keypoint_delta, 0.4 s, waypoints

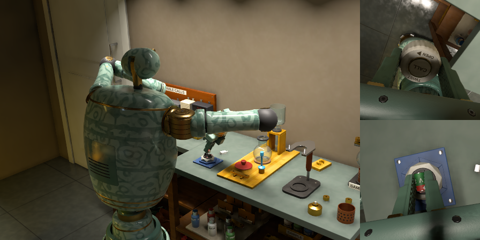R 88 857 1783, -37 87 34, 69 0 72, 14. L -146 803 1943, -1 100 0, 86 1 -51, 52. Base. Camera 929, -2 37 93, 100 5 0

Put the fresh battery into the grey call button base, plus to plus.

R500510500509499511490499491 L500500500492499504509499494 B500500500
